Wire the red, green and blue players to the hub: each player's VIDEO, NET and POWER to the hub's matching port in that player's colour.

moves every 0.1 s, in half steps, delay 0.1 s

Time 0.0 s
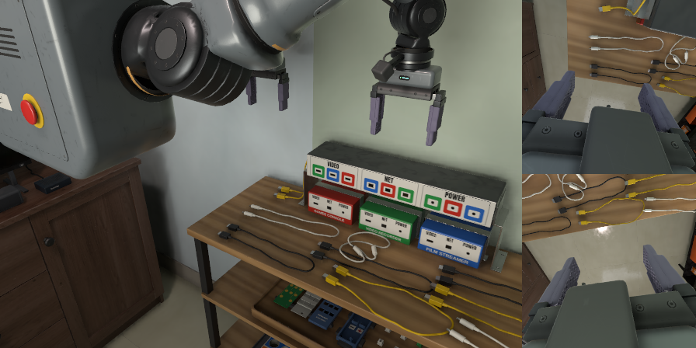C528 R564578428500600500580500440094e553485358 L501590519500600500580500440094e430504518

hold
L483500503e484488506
L457500507e459476517
L427500511e433478531
L407500513
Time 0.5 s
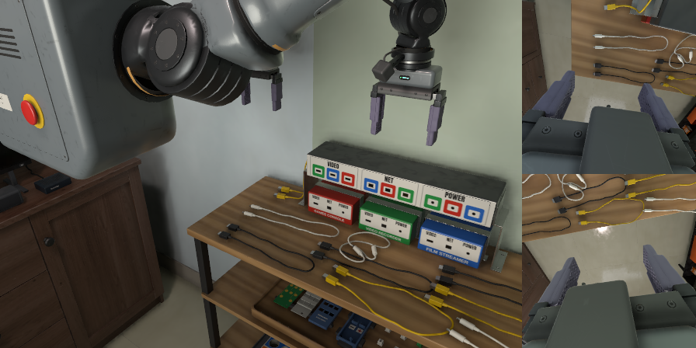C528 R564578428500600500580500440094e553485358 L495590519500600500580500440094e426501519

L394500516
L392500515
L394500516e399494525
L394500516
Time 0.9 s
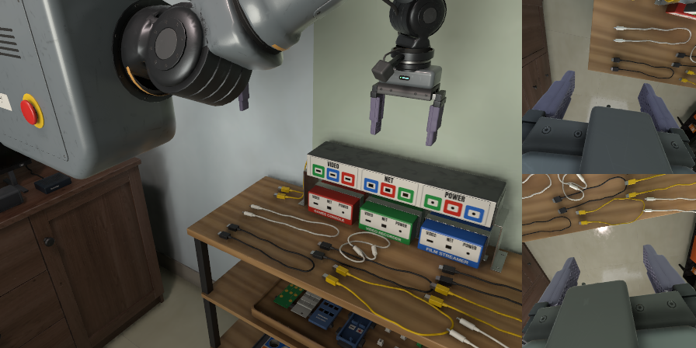C528 R564578428500600500580500440094e553485358 L472590523500600500580500440094e404500528

L394500516
L394500516
L394500516e396500497
L394500516e399488485
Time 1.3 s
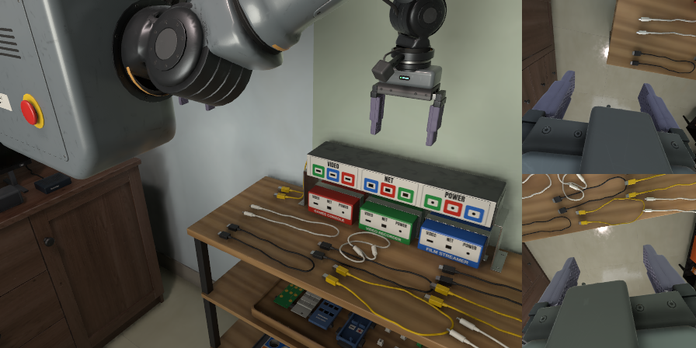C528 R564578428500600500580500440094e553485358 L449590526500600500580500440094e381500531

L394500516e397496480
L392500515e394516476
L394500516e396528473
L396500517e398536467
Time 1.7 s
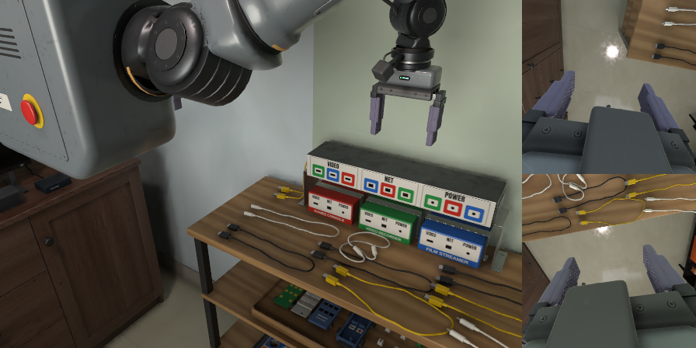C528 R564578428500600500580500440094e553485358 L425590530500600500580500440094e358501527

L410500514
L432502509
L461500504
L486500502
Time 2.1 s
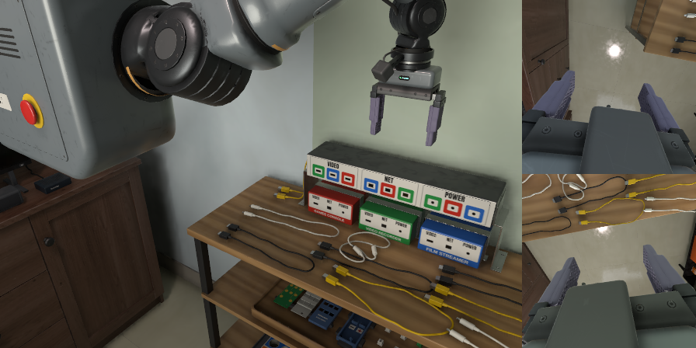C528 R564578428500600500580500440094e553485358 L408590532501600500580499440094e338509520

L497500501
hold
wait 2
R503504499
R506512496503498499500e500504491
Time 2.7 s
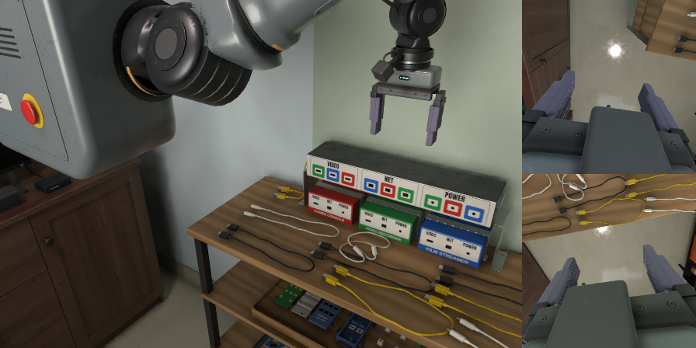C528 R564578428500600500580500440094e553485358 L407590532500600500580500440094e337510519

R511520494506494501500e498506484
R515524491509492500500e500510480
R518530490510492498500e500510476
R517540488512492499500e499514473
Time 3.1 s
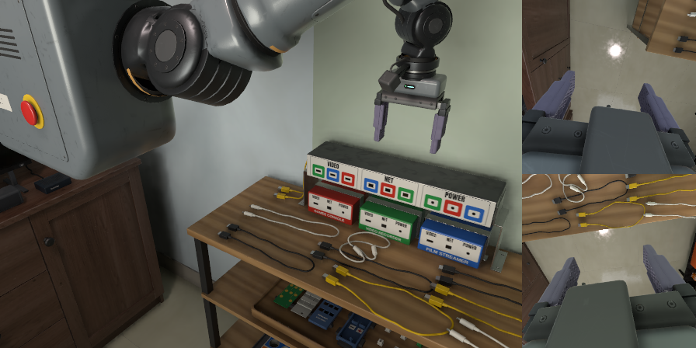C528 R566582426500600504582502443094e553486355 L407590532500600500580500440094e337510519

R518546484513490499500e500518467
R519550482514490498500e500522465
R516556483518490495500e498524462
R512560483520490496500e497528459
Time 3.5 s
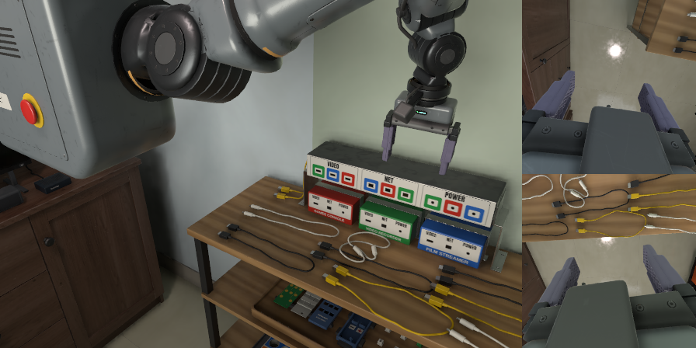C528 R570592423501599513586506449094e553490349 L407590532500600500580500440094e337510519

R507562484520490496500e497532457
R503564484520490494500e498536462
R496566485521490492500e496538461
R491564485519492491500
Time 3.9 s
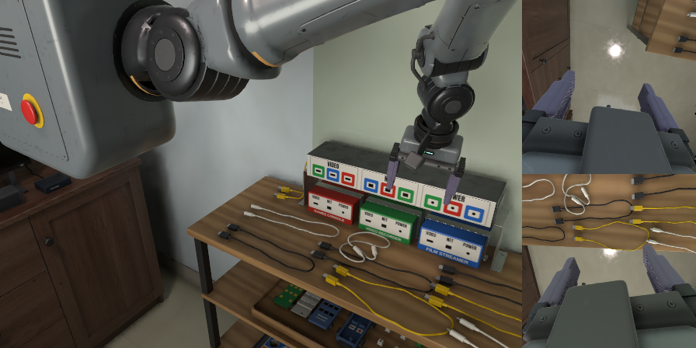C528 R572606420502596528590510457094e553497340 L407590532500600500580500440094e337510519

R489562486518494490500
R483560488518496490500e496542470
R476558489518498490500e495546472
R474554488516500490500e495542476
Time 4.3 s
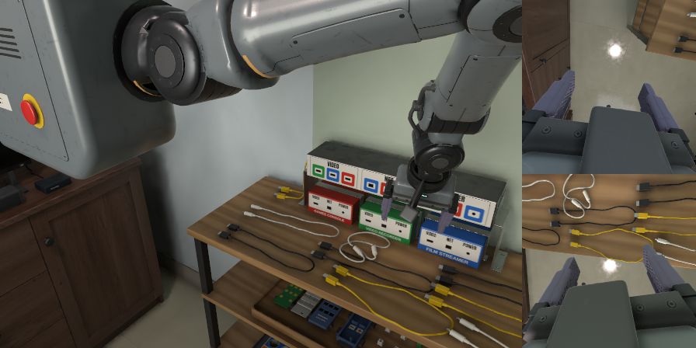C528 R569620417507591542593510464094e552506333 L407590532500600500580500440094e337510519

R474550488511500490500e496538479
R472544489509500489500e497538483
R470540489509502491500e497536488
R472536489506502492500e498534490
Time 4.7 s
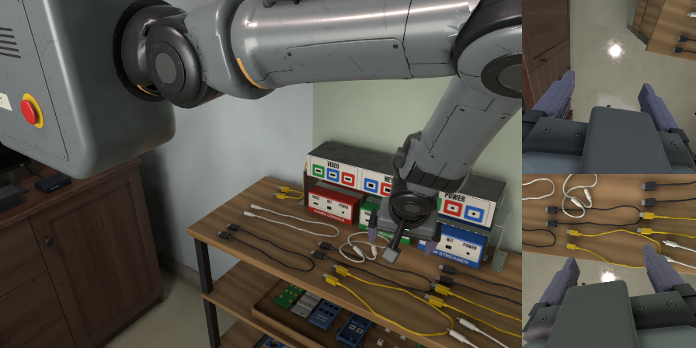C528 R564631415514585550593506465094e551515329 L407590532500600500580500440094e337510519

R475530491503502493500e498528490
R477526492502502495500e498528495
R480522491502502496500e498522495
R484516493502502496500
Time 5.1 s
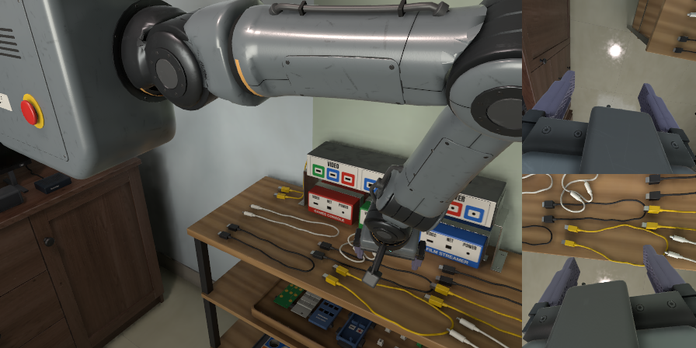C528 R558638413519583553593502463094e551522327 L407590532500600500580500440094e337510519

R489510495
R493506497501500498500
hold
hold
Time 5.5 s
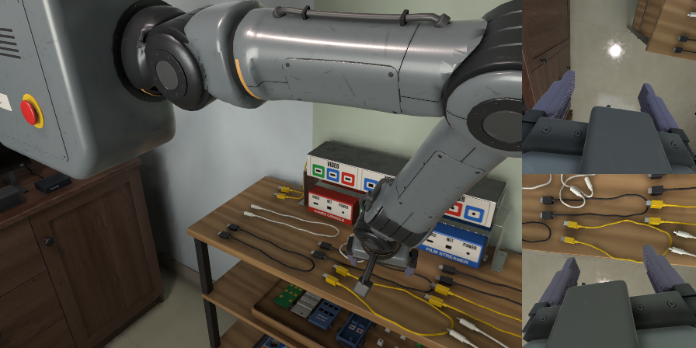C528 R555640411521582553593500463094e551524326 L407590532500600500580500440094e337510519

hold
B502500500
B512500500
B527499500
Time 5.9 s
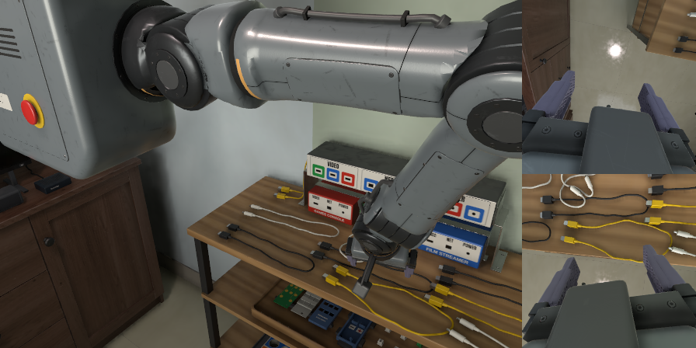C528 R555641412521582553593500463094e551524327 L407590533500600500580500440094e337510519

B542498500
B551498500
B555498500
B553498500
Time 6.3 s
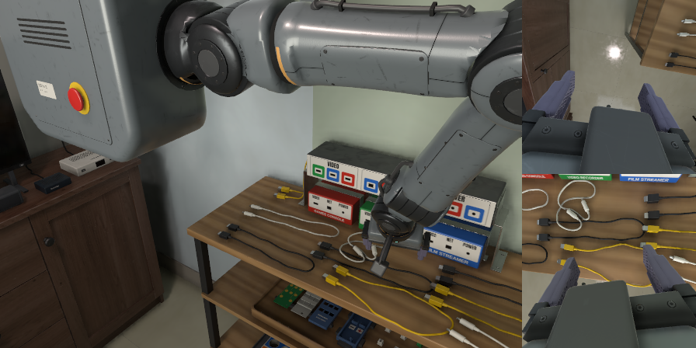C528 R568640426522582553593500463094e561524339 L419590548500600500580500440094e347510532

B546498500
B534498500
B519499500
hold
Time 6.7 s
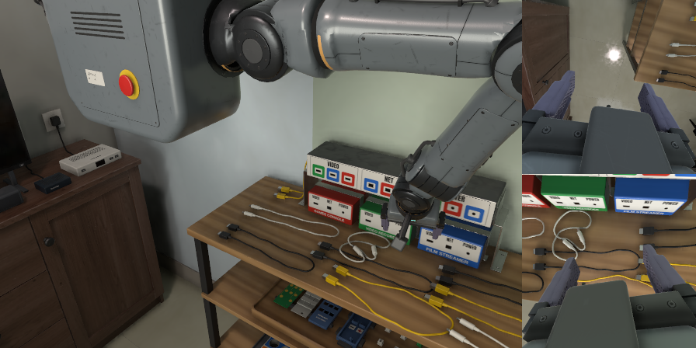C528 R580640441522582554593500463094e574524355 L431590562500600500580500440094e360510548

hold
hold
hold
hold
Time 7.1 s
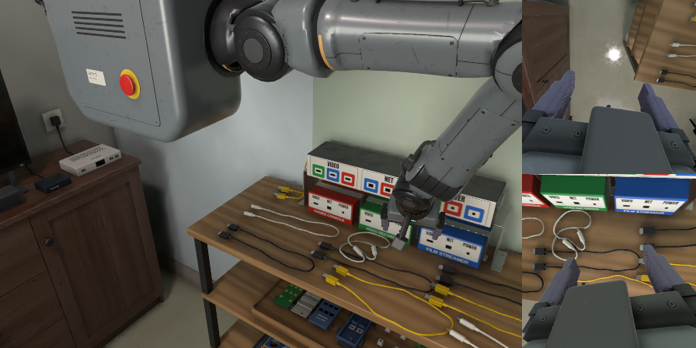C528 R579640441521582553593500463094e575524356 L431590562500600500580500440094e361510549

hold
R506506501497492501460
R516512503497482501460
R524516504497472501460
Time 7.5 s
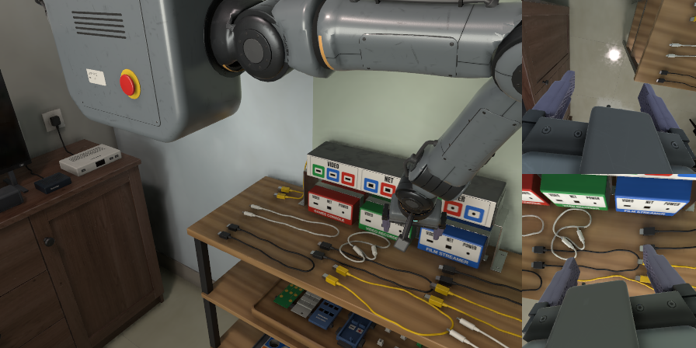C528 R580641441519582553594500467094e575524356 L431590562500600500580500440094e361510549

R527518503496466500460
R529520504493466501460
R529522504493466501473
R530522502496466500500
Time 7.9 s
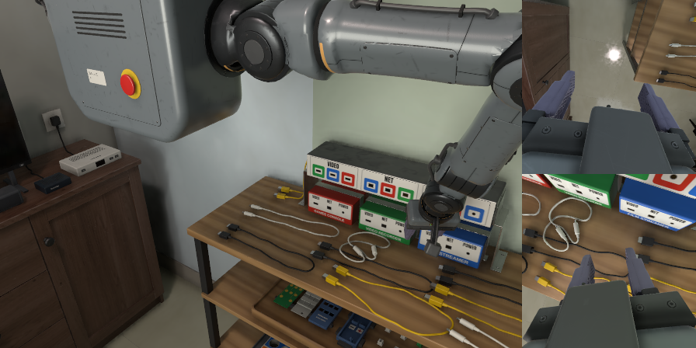C528 R586646442505585553600500491040e576527357 L431590562500600500580500440094e361510549

R528520502496466500500
R528520502494464499500
R530520502494464499500
R530522502494466499500
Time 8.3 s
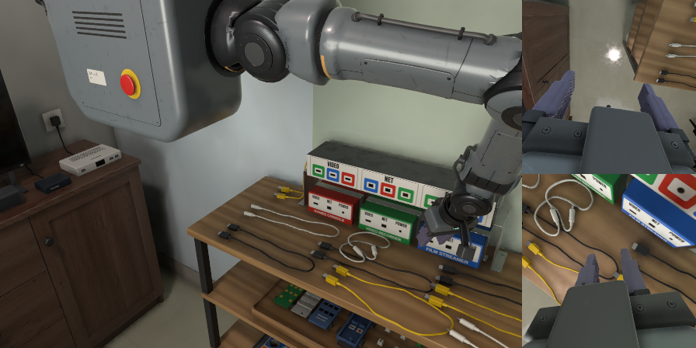C528 R593650442491587549598500518035e577534359 L431590562500600500580500440094e361510549

R530522502495466498500
R530522501495466498500
R530522501495466498500
R530520501495466498500
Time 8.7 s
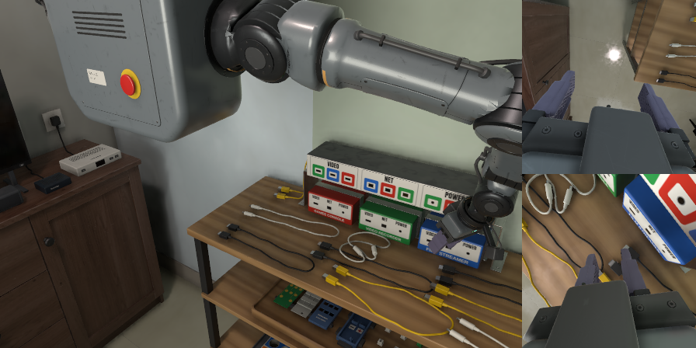C528 R599655443480588542590500543035e578544365 L431590562500600500580500440094e361510549

R530520501493466497500
R530522501494466495500
R530520502495466496500
R524516500497472497500
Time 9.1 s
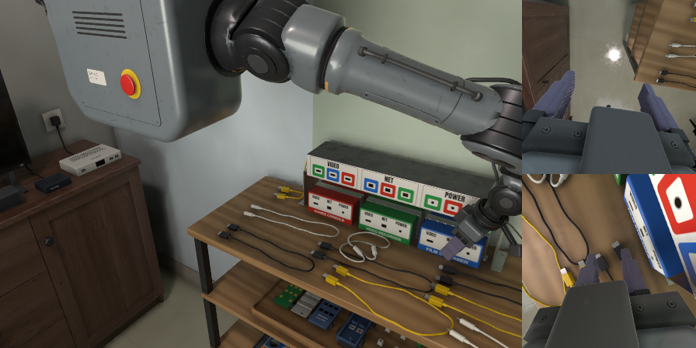C528 R606660443473591532576500565035e581554375 L431590562500600500580500440094e361510549

R517512501499480497500
R509506500498490499500
R503502499
hold
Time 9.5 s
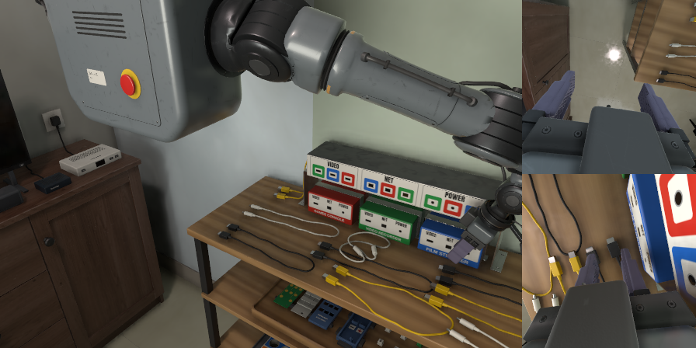C528 R609661443470591528568500574035e582557384 L431590562500600500580500440094e361510549

hold
hold
hold
R500520511504502495500
R499540517508506493500
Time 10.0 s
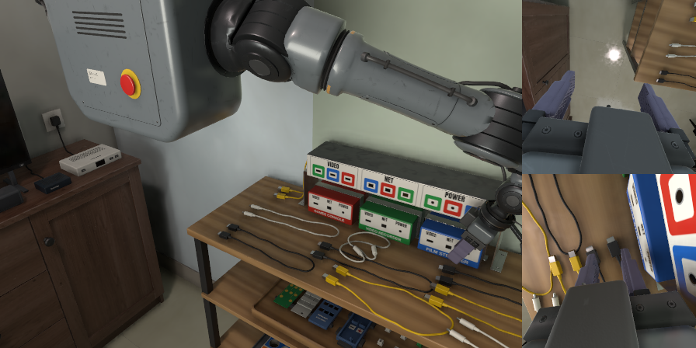C528 R609662443470591528568500574035e582557384 L431590562500600500580500440094e361510549

R495548515508504493500
R499544513505502494489
R502536505502502496500
R500528500
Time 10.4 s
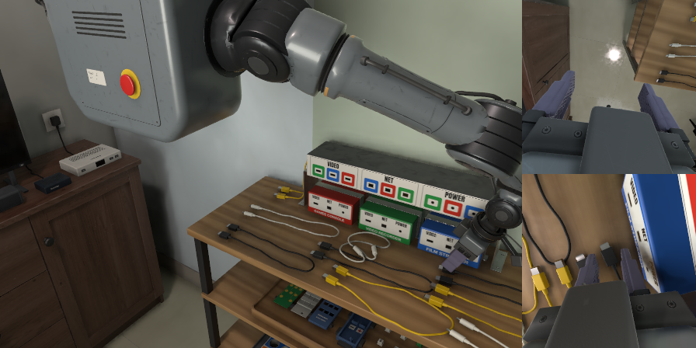C528 R609671446475591533569493572035e580562385 L431590562500600500580500440094e361510549

R498516495497500503500
R496506494493500506500
R494504493493500506500
R493504492495500506497
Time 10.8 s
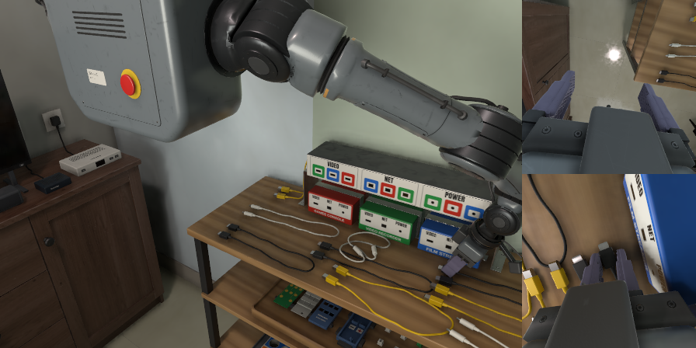C528 R609675445474591531570496571024e580565388 L431590562500600500580500440094e361510549

hold
hold
R501500498
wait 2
R500500500500500500503
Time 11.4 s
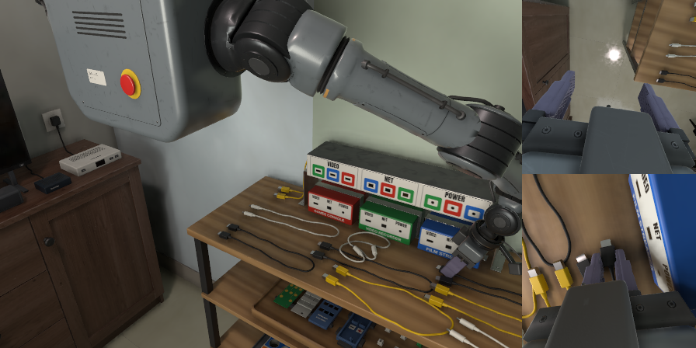C528 R608675444471591529570500572021e580565390 L431590562500600500580500440094e361510549

R500500500500500500506
R497500503
R493498506
R496498505
hold
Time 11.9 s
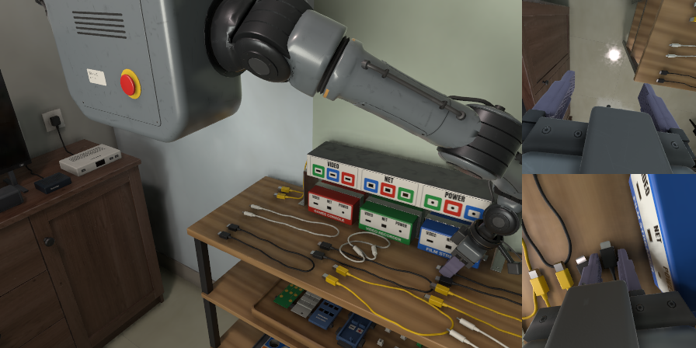C528 R607675445471591529570500571027e580565390 L431590562500600500580500440094e361510549

R499500502
hold
hold
hold
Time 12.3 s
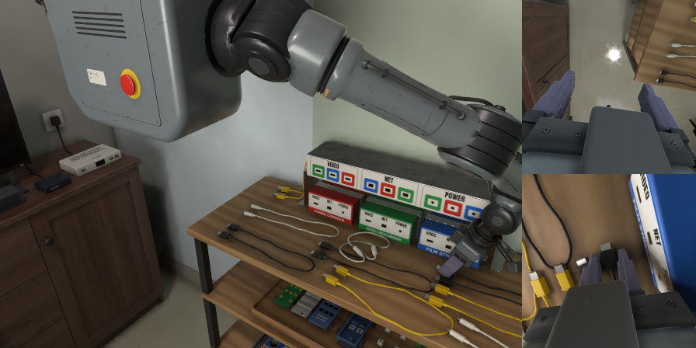C528 R607675445471591529570500572027e580565390 L431590562500600500580500440094e361510549

R500500500500500500473
hold
hold
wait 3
R499496497
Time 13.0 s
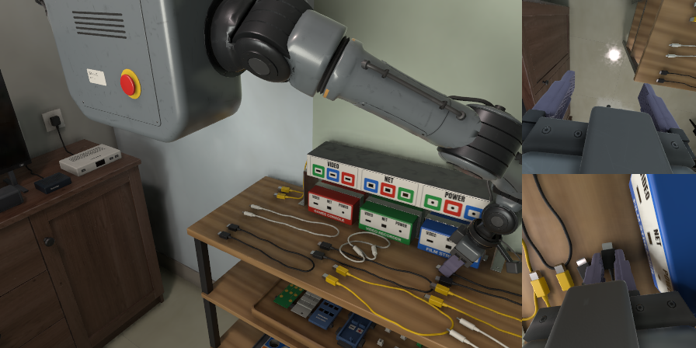C528 R607675445471591529570500572019e580565390 L431590562500600500580500440094e361510549

R494476493
R491452487500502500500
R487438485500510500500
R483440490499518502500
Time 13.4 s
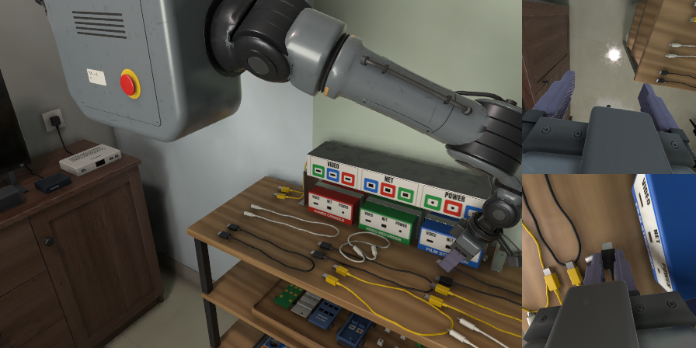C528 R605668443472592529571499570019e580561384 L431590562500600500580500440094e361510549

R484462502501526503500
R489486510502534501500
R490498513502536501500
R492500512502536501500
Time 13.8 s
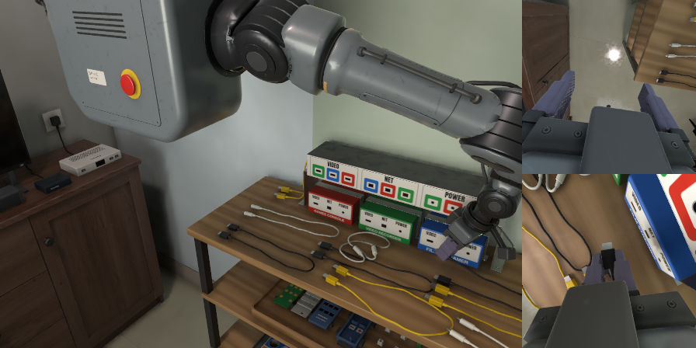C528 R602661444478591535585500553019e579554373 L431590562500600500580500440094e361510549

R493500515502536501500
R492502512500536500500
R492502512500536500500
R492500512503536499500
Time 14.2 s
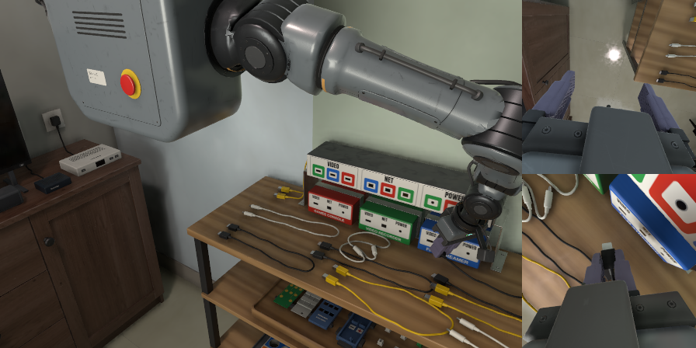C528 R600662447488591540596500528019e578552368 L431590562500600500580500440094e361510549

R492500512503536499500
R493500510502536501500
R493500510502536501500
R493500510501536498500
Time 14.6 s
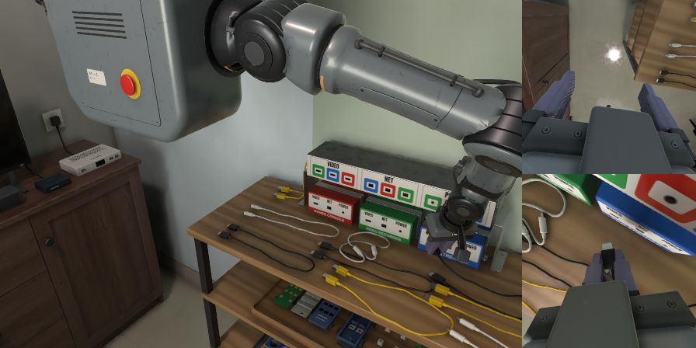C528 R599661449500590543600500501019e577551365 L431590562500600500580500440094e361510549

R491500511501536498500e500500500
R492500512501536498500
R493500510502534501500
R491502509502534501500
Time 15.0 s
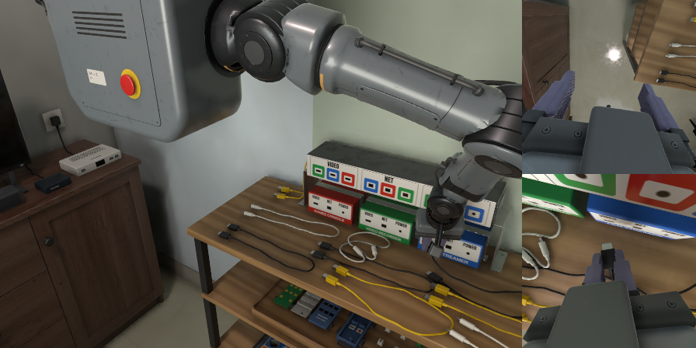C528 R597662451512590542596499474019e576551365 L431590562500600500580500440094e361510549

R491500509501536498500
R493502510501536498500
R498508514500534500500
R504516520500528500500
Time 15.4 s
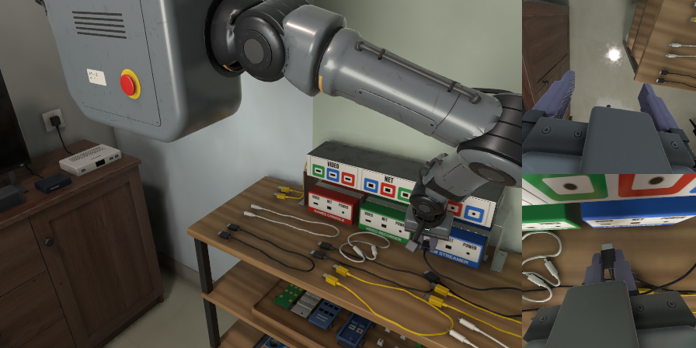C528 R596662454523590538586499449019e575554365 L431590562500600500580500440094e361510549

R511524525500518500500
R513528524
R509518515
hold
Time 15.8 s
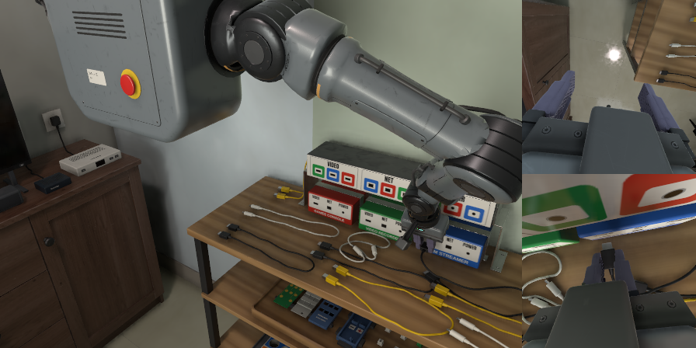C528 R598667458527590535579499439019e574562369 L431590562500600500580500440094e361510549

hold
hold
hold
R506498507
R510498511503500499500
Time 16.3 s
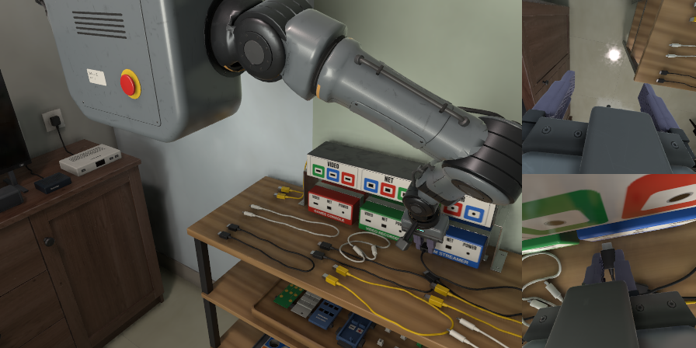C528 R598667459527590535580499440019e574563370 L431590562500600500580500440094e361510549

R511496514
R509498513503500499500
R512494517503500497500
R514492517504500495500
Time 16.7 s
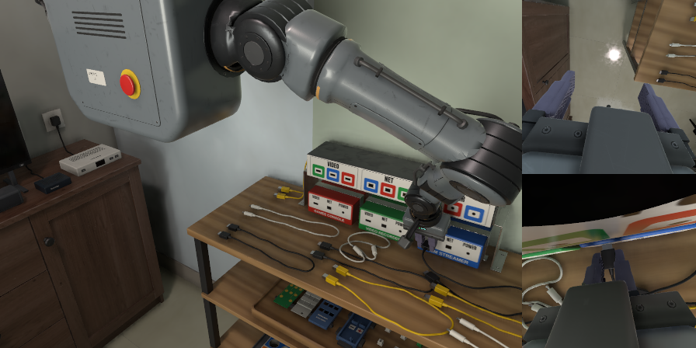C528 R599667461527589536580500440019e574564371 L431590562500600500580500440094e361510549

R517490521506500496500
R521488527
R524486530507502494500
R522486530510502493500
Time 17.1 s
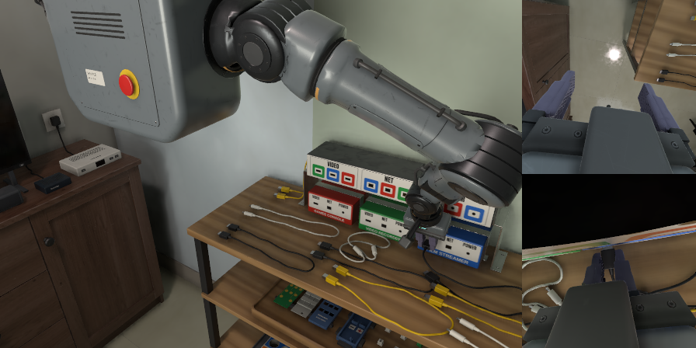C528 R600667462527589536580500440019e574565372 L431591561500600500580500440094e361510549

R523486528
hold
R517490521506502496500
R511492514503502499500
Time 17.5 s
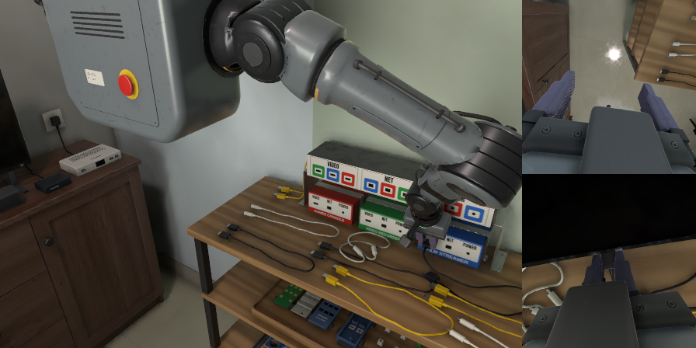C528 R600667462528589536580500440019e574565372 L430591561500600500580500440094e361510549

R506496507500500500500
R502500501
R500500500503500499500
hold
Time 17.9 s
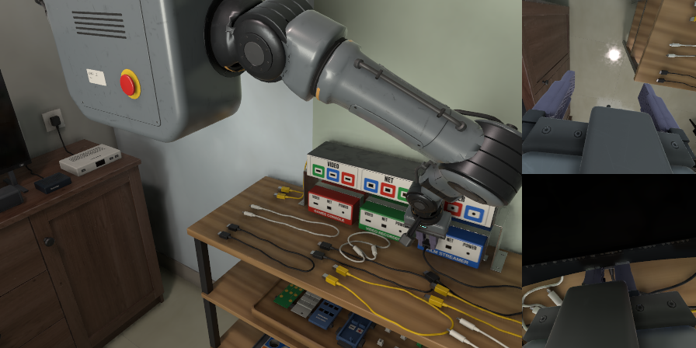C528 R600667462527590535580500440019e574565372 L431590562500600500580500440094e361510549

hold
R500500500500500500510
hold
hold
hold
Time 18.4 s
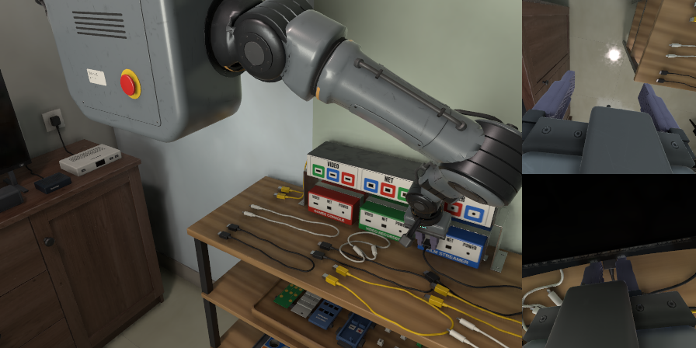C528 R600667462527589536580500440029e574565372 L431590562500600500580500440094e361510549

hold
hold
R496490494
R488472483
R471462481500494500495
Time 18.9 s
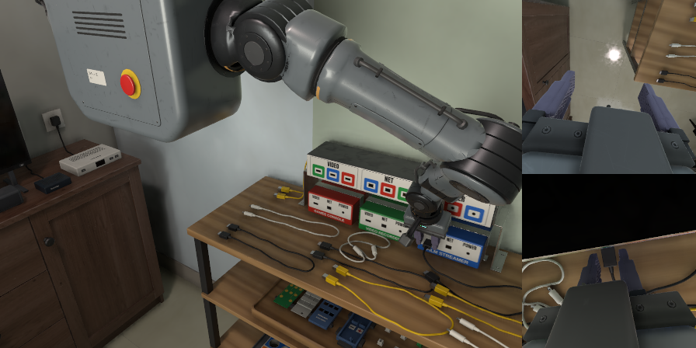C528 R600665461527589536580500440029e574564371 L431590562500600500580500440094e361510549

R454462486500484500500
R441474500499476502500
R437494513497472503500
R437506522497468501500e502508510
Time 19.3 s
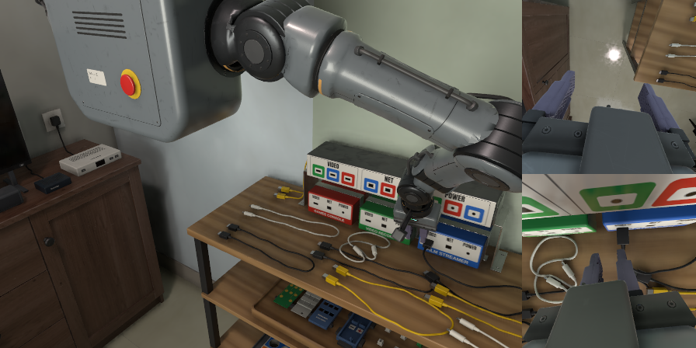C528 R589659459522590538587500451024e575556366 L431590562500600500580500440094e361510549

R437508524497466501500
R438508520497468501500
R438508520497468501500
R446508517497472501500
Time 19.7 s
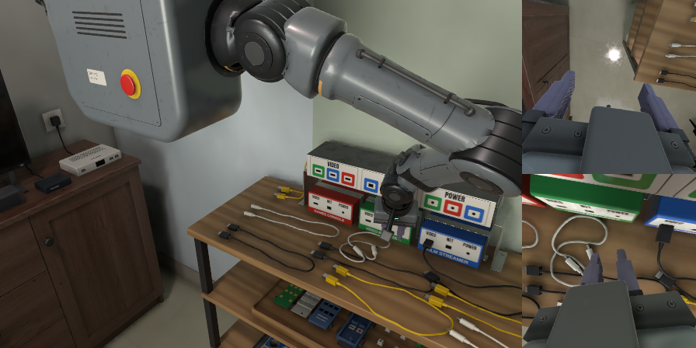C528 R575661464511591540597499474024e575559368 L431590562500600500580500440094e361510549

R460506515499480502500
R476504509499486502500
hold
hold
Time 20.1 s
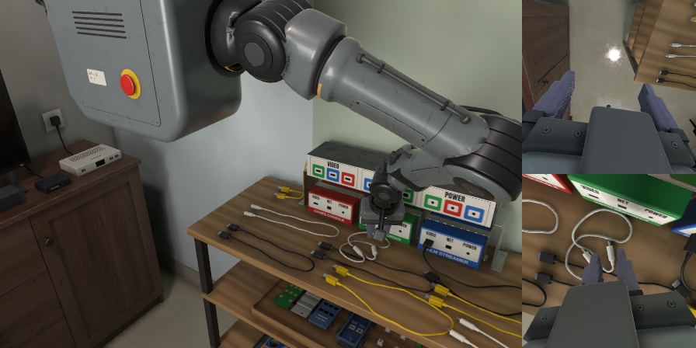C528 R568662466505591541599500488024e575563371 L431590562500600500580500440094e361510549

hold
hold
R500522500500500500494
R501544503
R498550504
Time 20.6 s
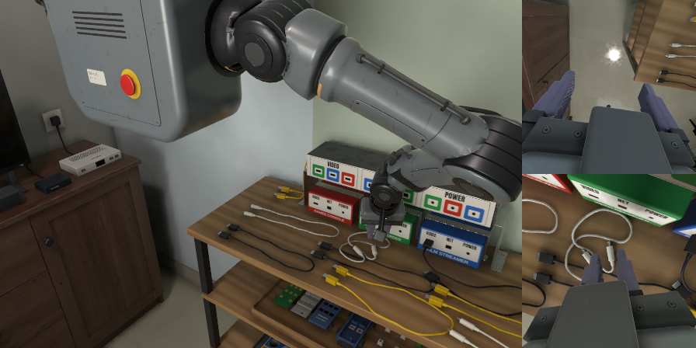C528 R568663466505591541599500488024e574564371 L431590562500600500580500440094e361510549

R501544503
R502536501
R500528500
R498516499
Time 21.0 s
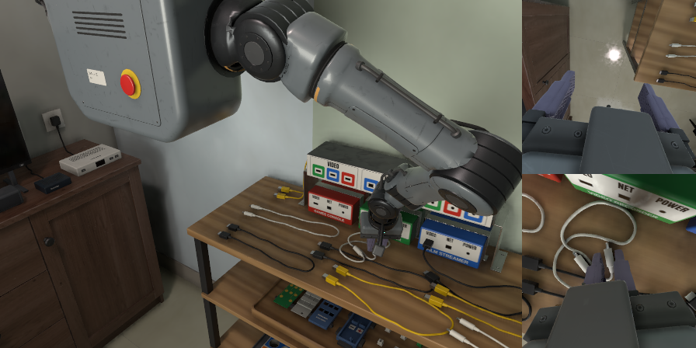C528 R568673467505591541599500488018e572570373 L431590562500600500580500440094e361510549

hold
hold
hold
R500500500498502499482
